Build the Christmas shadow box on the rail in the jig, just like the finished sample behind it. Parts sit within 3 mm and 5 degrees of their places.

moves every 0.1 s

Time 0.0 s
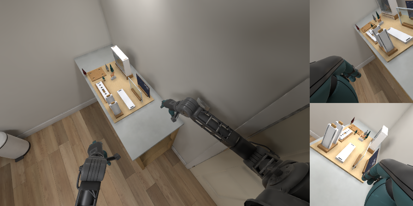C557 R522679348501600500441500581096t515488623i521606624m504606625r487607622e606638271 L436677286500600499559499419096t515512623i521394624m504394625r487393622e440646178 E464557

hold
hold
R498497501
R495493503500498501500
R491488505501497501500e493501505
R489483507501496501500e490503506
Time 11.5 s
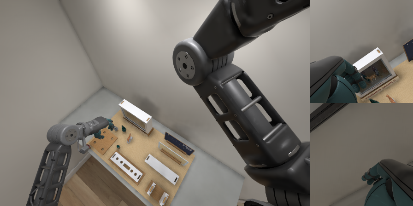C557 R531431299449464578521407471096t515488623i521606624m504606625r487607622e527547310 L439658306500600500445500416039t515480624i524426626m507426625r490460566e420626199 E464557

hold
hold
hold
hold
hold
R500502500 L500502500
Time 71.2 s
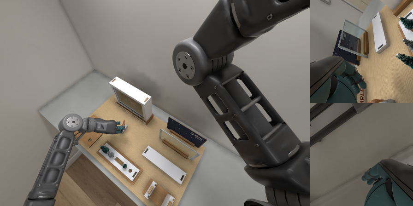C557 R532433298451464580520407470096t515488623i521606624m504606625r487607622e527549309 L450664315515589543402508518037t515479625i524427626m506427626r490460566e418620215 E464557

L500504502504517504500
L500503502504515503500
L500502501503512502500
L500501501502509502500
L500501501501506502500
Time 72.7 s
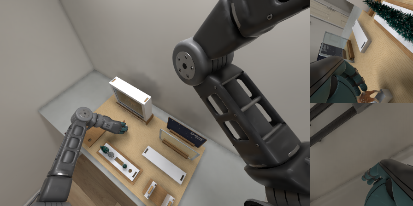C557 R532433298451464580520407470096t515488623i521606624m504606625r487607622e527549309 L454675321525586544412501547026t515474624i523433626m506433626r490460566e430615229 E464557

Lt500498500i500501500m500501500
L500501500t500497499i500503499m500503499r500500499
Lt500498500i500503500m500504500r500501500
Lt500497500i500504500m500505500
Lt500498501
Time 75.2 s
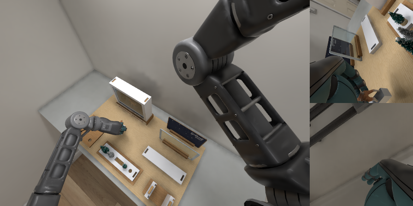C557 R532433298451464580520407470096t515488623i521606624m504606625r487607622e527548309 L455666316514587547404500529011t515467624i523440625m507441625r490458556e419620215 E464557

L503488480500482500500
L503488480500482499500
L503488480500482499500
L502488480500482500500
L503488481500482500500
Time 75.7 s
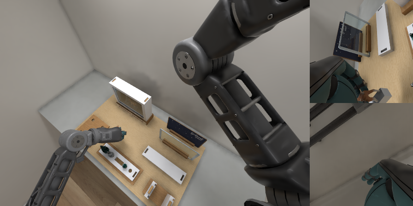C557 R532433298451465580520407470096t515488623i521606624m504606625r487607622e527548309 L455660305497587549400500496011t515467624i523440625m507441625r490457556e411624197 E464557

L503488480500482500500
L503488480500482500500
L502488481500482499500
L502489481500482499500
L503489481500481500500
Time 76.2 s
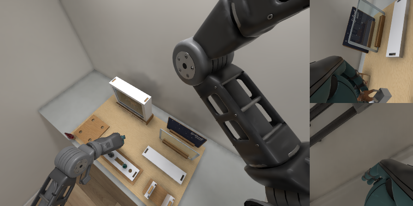C557 R532433298451465580520407470096t515488623i521606624m504606625r487607622e527548309 L456653294481587546407500463011t515467624i523440625m507441625r490457556e408626184 E464557

L503488481500481500500
L502488481500482500500
L502489481500482500500
L502490481500482500500
L502494482500482500500
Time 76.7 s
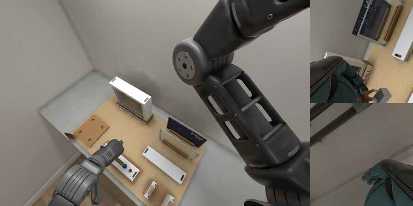C557 R532433298451465580520407470096t515488623i521606624m504606625r487607622e527548309 L456648284468587538423500436011t515467624i523440625m507441625r490457556e411629176 E464557

L502509483500483500500
L502525485499485500500
L501536491499491500500
L500539497500496500500
L500533499
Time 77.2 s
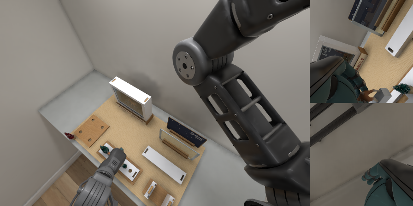C557 R532433298451465580520407470096t515488623i521606624m504606625r487607622e527548309 L456660277460587528441499419011t515467624i523440625m507441625r490457556e417635168 E464557

L500523499
L500512500
Lt502486496
hold
hold
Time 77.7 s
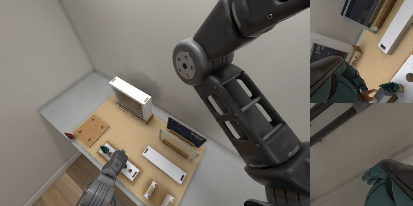C557 R532433298451464580520407470096t515488623i521606624m504606625r487607622e527548309 L456667277460587529441499419011t516467624i523440626m507441625r490457556e418636166 E464557

L499503500
L498507500
L498508500499499501500
L499506501
L500503501
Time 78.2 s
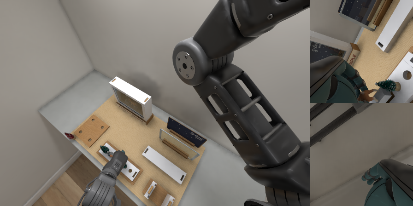C557 R532433298451465580520407470096t515488623i521606624m504606625r487607622e527548309 L456669277459587528442498419011t516467624i523440626m507441625r490457556e419636166 E464557

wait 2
L500500500
hold
L500501500
L500503500501500500500
L500504500
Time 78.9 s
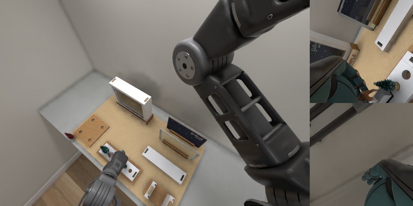C557 R532433298451464580520407470096t515488623i521606624m504606625r487607622e527548309 L456671277459587528442499418011t516467624i523440626m507441625r490457556e419636165 E464557

L500505500
L500506500
L500500500
Lm499505498
L500500500
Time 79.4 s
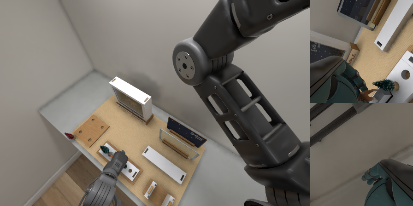C557 R532433298451464580520407470096t515488623i521606624m504606625r487607622e527549309 L456671277459587528442499418011t516467624i523440626m507442625r490457556e419636165 E464557

hold
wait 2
L500494500
L500490500
L500492500
hold
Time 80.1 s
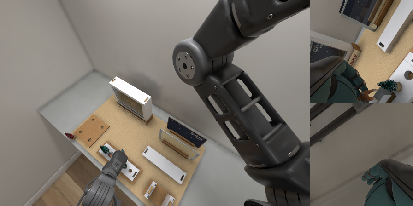C557 R532433298451464580520407470096t515488623i521606624m504606625r487607622e527548309 L456668277459587528442499418011t516467624i523440626m506442625r490457556e419636166 E464557

hold
hold
L500502500499501501500
L500504500498502501500
L500504501498502501500
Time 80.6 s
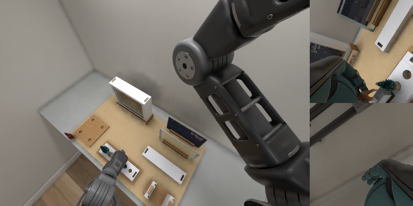C557 R532433298451464580520407470096t515488623i521606624m504606625r487607622e527548309 L456669277458587528441497419011t516467624i523440626m506442625r490457556e418636166 E464557

L500503501499502501500t500486495
L500502500
hold
hold
hold
L501501500
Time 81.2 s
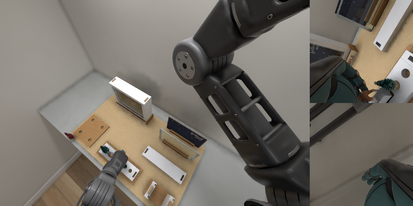C557 R532433298451464580520407470096t515488623i521606624m504606625r487607622e527548309 L456670277458586528440496420011t515467624i523440626m506441625r490457556e418636167 E464557

L501502500
L501503500
L500505500
L500506500
L500506500
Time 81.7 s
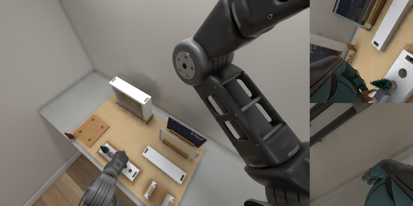C557 R532433298451464580520407470096t515488623i521606624m504606625r487607622e527548309 L456672277458587528440496420011t515467624i523440626m506441625r490457556e419636166 E464557

L500505500
L500505500499499500500
L500505500
L500503500500500500500
L500500500
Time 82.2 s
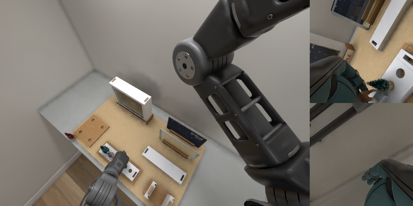C557 R532433298451464580520407470096t515488623i521606624m504606625r487607622e527548309 L456674277458587527440496420011t515467624i523440626m506442625r490457556e419637166 E464557

hold
L500500500
hold
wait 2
Lt501487496m500505498
Lt501494498i500503499m500502499
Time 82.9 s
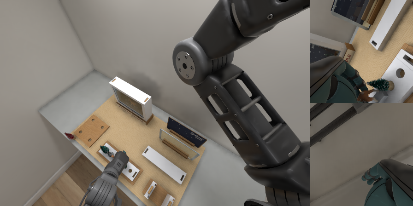C557 R532433298451464580520407470096t515488623i521606624m504606625r487607622e527548309 L456674277458587527440496420012t515467624i523440626m506441625r490457556e419637166 E464557

Lt500501500i500499500m500499500
Lt500502500i500497500m500498500
Lt500504500i500496500m500496500
Lt500508500i500491500m500490500r500501503
Lt500507500i500493500m500492500r500502506
Lt500504500i500496500r500503507
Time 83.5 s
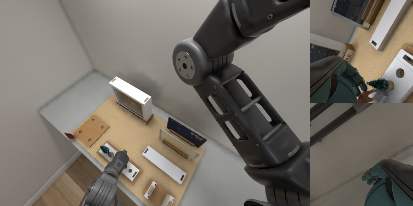C557 R532433298451464580520407470096t515488623i521606624m504606625r487607622e527548309 L456674277458587527440496420028t515475624i524432626m506432625r490458558e419637166 E464557

Lr500501506
L503492497r500500505
L509481494t500501500i500499500m500498500
L511466493t500504500i500495500m500495500
L508454495
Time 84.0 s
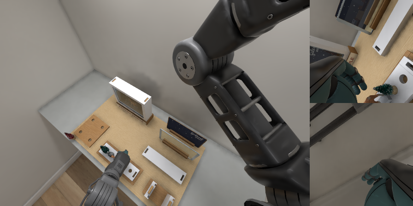C557 R532433298451465580520407470096t515488623i521606624m504606625r487607622e527548309 L458668275458587527440496420031t515476624i524430626m506430625r490460566e419636167 E464557

L496451501500498498500
L481456509499494496500
L466471516498490494500
L456489521498488492500
L450501523499486491500
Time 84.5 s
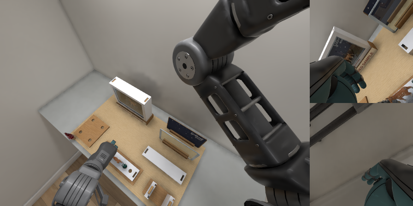C557 R532433298451464580520407470096t515488623i521606624m504606625r487607622e527549309 L450648279462590521449498414038t515480624i524426626m506426625r490459566e415633175 E464557

L448505524499486490500
L449506524499486490500
L449506524499486491500
L449507524498485491500
L448507524498485491500
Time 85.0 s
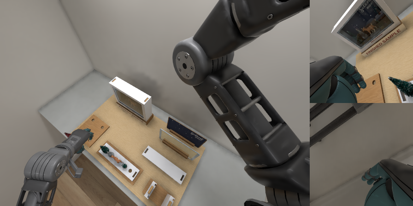C557 R532433298451465580520407470096t515488623i521606624m504606625r487607622e527548309 L423651292475596510473503404038t515480624i524426626m506426625r490459566e413631181 E464557

L448507524499486491500
L448507523499486491500
L449507523499486491500
L449506524499485491500
L452508522499486492500
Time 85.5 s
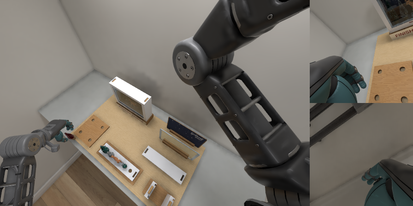C557 R532433298451464580520407470096t515488623i521606624m504606625r487607622e527548309 L393655306493600501503501400038t515480624i524426626m506426625r490459566e412626195 E464557

L457511519499488493500
L470516513499492495500
L486519507500496498500
L496516502
L500508499
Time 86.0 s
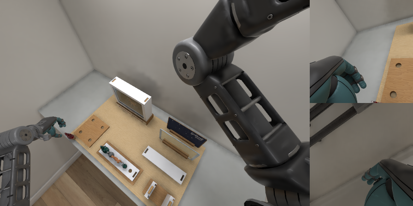C557 R532433298451464580520407470096t515488623i521606624m504606625r487607622e527549309 L380663312501600499516499401038t515480624i524426626m506426625r490459566e413622204 E464557

hold
hold
hold
L502501499
L504501498499500500500
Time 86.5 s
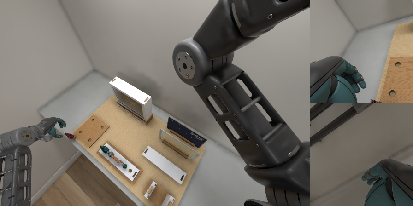C557 R532433298451464580520407470096t515488623i521606624m504606625r487607622e527548309 L381664311501600499516499401038t515480624i524426626m506426625r490459566e413622204 E464557

L503501498
hold
hold
L500511500
L500523500i500501500
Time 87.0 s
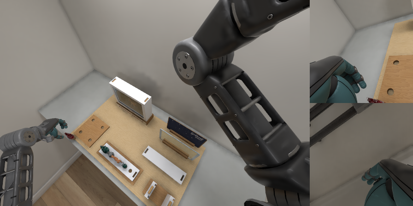C557 R532433298451464580520407470096t515488623i521606624m504606625r487607622e527548309 L381667311500600499516498401038t515480624i524426626m506426625r490459566e413623203 E464557

L501530499t500495500i500503500m500502500
L500531499501500499500i500505500m500504500
L500527500i500506500m500505500
L501519501500500500500t500497500m500505500
L500510501m500501500
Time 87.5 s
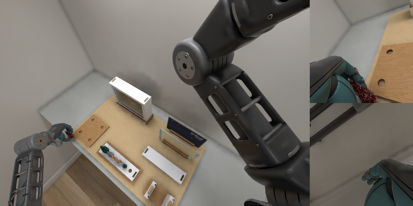C557 R532433298451464580520407470096t515488623i521606624m504606625r487607622e527548309 L381680311501600499515499401027t515474624i524432626m506432625r490459566e416625204 E464557

Lt500494499i500503499m500502499r500500498
Lt500499500i500502500m500501500r500501500
Lt500496499i500504499m500503499r500500499
Lt500498501i500504501m500504501r500500501
Li500504500r500500501
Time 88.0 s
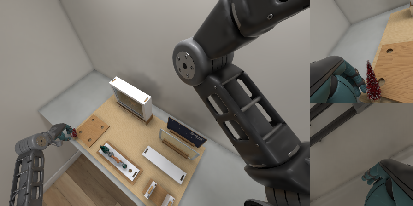C557 R532433298451464580520407470096t515488623i521606624m504606625r487607622e527548309 L381681311501600499515499401019t515470624i524437626m506435625r490460565e417625205 E464557

Lt500498501i500504500m500504501
Lt500496500i500506500m500505500
Lt500495500i500505500m500506500
Lt500495500i500505500m500506500
Lt500496500i500506500m500506500
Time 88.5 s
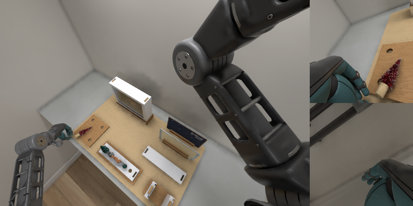C557 R532433298451464580520407470096t515488623i521606624m504606625r487607622e527548309 L381681311501600499515499401006t515465625i524444626m506443626r490460566e417625205 E464557

Lt500495500i500506500m500506500
Lt500495500m500506500
Lt500495500
Lt500499499i500502499m500501499
Lt500494498i499503499m500503498r500500499
Lt501490496i499505498m500505497r500500497
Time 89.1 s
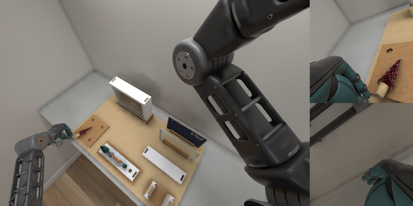C557 R532433298451464580520407470096t515488623i521606624m504606625r487607622e527548309 L381681311501600499515499401000t515459624i524450625m506450625r490460566e417625205 E464557

Lt501488496i498506498m500506497
L501498500t500496499i499502499m500502499r500500497
L501489500500499501500r500500497
L502480501499498502500t500497499m499501500
L506479504497495505500r500499498
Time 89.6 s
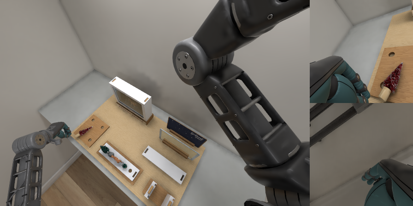C557 R532433298451464580520407470096t515488623i521606624m504606625r487607622e527548309 L382675311499600498518498402000t515459624i523450625m506450625r490460561e416625204 E464557

L511483507496491508500
L514487508495489510500m500502499
L513488507495488511500
L512489507495490510500
L510492506496491508500
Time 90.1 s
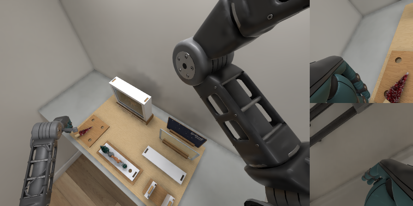C557 R532433298451464580520407470096t515488623i521606624m504606625r487607622e527548309 L387669314484598488535495407000t515459624i523450625m506450625r490459560e419625208 E464557

L507494505497493506500
L505496503498496505500
L503498502499498503500
hold
hold
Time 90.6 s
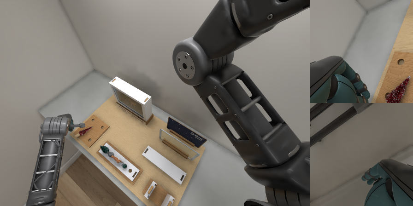C557 R532433298451464580520407470096t515488623i521606624m504606625r487607622e527548309 L389667316477596484543495410000t515459624i523450625m506450625r490459560e421625211 E464557

hold
Lt500498499i500499500
Lt500510502i502486503m499507493r500500501
Lt499527504i499467504m499513475r500500502
Lt498545501i494454500m500509459r500501504
Lt501538499i493462497m501499460r500501505
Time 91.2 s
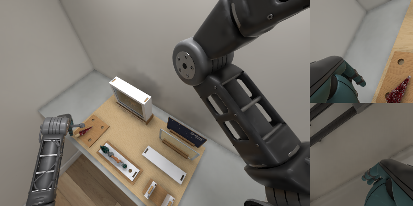C557 R532433298451464580520407470096t515488623i521606624m504606625r487607622e527548309 L389667315477596484543495410039t514491627i521411628m505463591r490460563e421625211 E464557

Lt501529495i494476495m501495477
Li496489496
Lt500508498m500498496
hold
Lm500499498
hold
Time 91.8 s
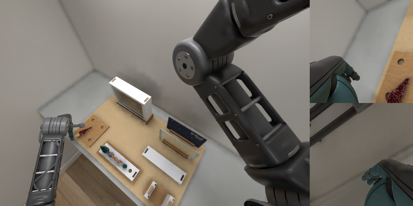C557 R532433298451464580520407470096t515488623i521606624m504606625r487607622e527548309 L389667315477596484543495410070t515512623i516399625m506456574r490460566e421625211 E464557

L503502501499498501500t500489501i499511500
L508506505497495504500t500484501
L515510509496492507500t500485501i500510500
L519513512495489510500t500488500i500510499
L520514512494488512500t500487500i500512500
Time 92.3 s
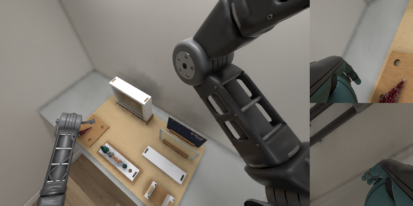C557 R532433298451464580520407470096t515488623i521606624m504606625r487607622e527549309 L393670318472593478551495414048t515497624i515410625m506456574r490460566e427624218 E464557

L519513513495488511500t500487500i500512500
L516511510496490509500t500488500
L512508507497493507500t500497500i500505500e517487522
L507505504498496505500t500499500i500505500e509489514
Lt500498500
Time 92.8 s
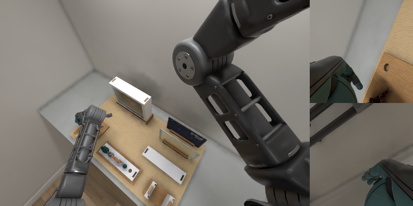C557 R532433298451464580520407470096t515488623i521606624m504606625r487607622e527549309 L401675322461585464566499425027t515483624i515425625m506457574r490460566e438618231 E464557

Lt500496499i500505499
Lt501484497i502515497m500500497r500499498
Lt500496499i500504499m500499500r500499500
L498505497t500499501i500499501m500500501r500500501
L493515492501501499500t499503501i499498501m500500501r500500501e490505491
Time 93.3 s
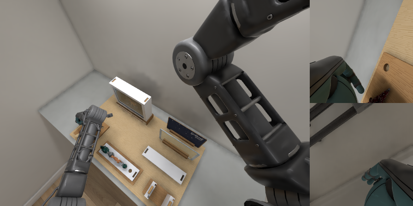C557 R532433298451464580520407470096t515488623i521606624m504606625r487607622e527549309 L401676322461585464567499425015t515474623i516432624m506456573r490459566e438618231 E464557

L490522489501502499500i499499501m500500501e488506488
L490521490t500498500i500503500
L495514495t500501500i500499500
L498506498t500496500i500504500m500500499
Lt500500501i500499500m500500501
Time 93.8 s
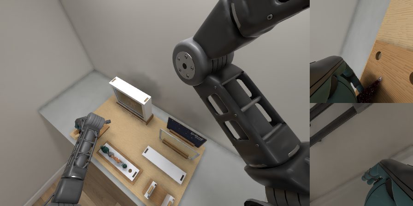C557 R532433298451464580520407470096t515488623i521606624m504606625r487607622e527549309 L398685318461586465565499424015t515475624i515432625m506456574r490459566e435620227 E464557

Lm500500501
L500500500t500496500i500504500m500500501
Lt500494500i499504500
Lt500494500
Lt500495500i500502500
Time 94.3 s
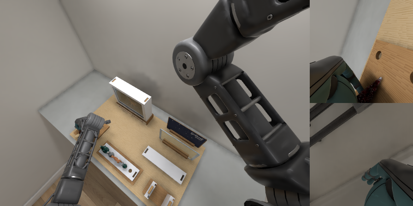C557 R532433298451464580520407470096t515488623i521606624m504606625r487607622e527549309 L397685318461586465565499424010t515471625i515435625m506457575r490459566e435620227 E464557

Lt501497499i501504499m500500499
Lt501493498i502509498m500500497r500500497
hold
Lt500491498i501510498m500500497r500500497
Lt500491497m500500497r500500497
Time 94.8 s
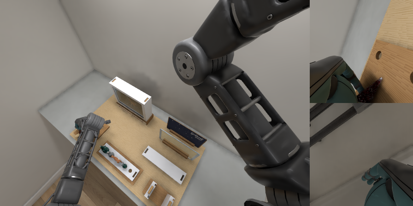C557 R532433298451464580520407470096t515488623i521606624m504606625r487607622e527549309 L397685318461586465565499424008t515469625i516436625m506456572r490459563e435620227 E464557

Lm500500497
Lt501490497m500500497r500500497
L500495500i501510497m500500497r500500497
L500486500m500500497
L502481495503499499500m500500497r500499497
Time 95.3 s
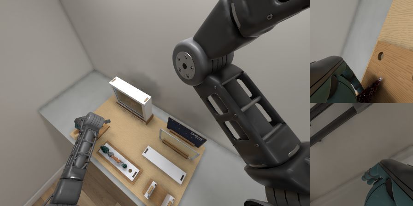C557 R532433298451465580520407470096t515488623i521606624m504606625r487607622e527549309 L398682318461586466565499424008t515469624i515437626m507456567r490459559e433620227 E464557

L506483487507498496500m500500497
L510488477510496494500t502489497i502511496m500500497
L513490470513495493500m500499498r500499499
L516490467515494492500
L516490465516494491500t501488497m500499499
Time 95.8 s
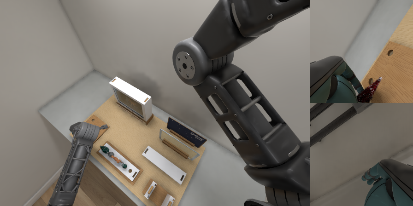C557 R532433298451465580520407471096t515488623i521606624m504606625r487607622e527549309 L403675306473595482571507430008t515469624i516437625m507455563r490458556e425631207 E464557

L516490466516494491500e491516452
L516491466515494492500
L516491466515494492500
L517491466516494491500
L517491467516495491500
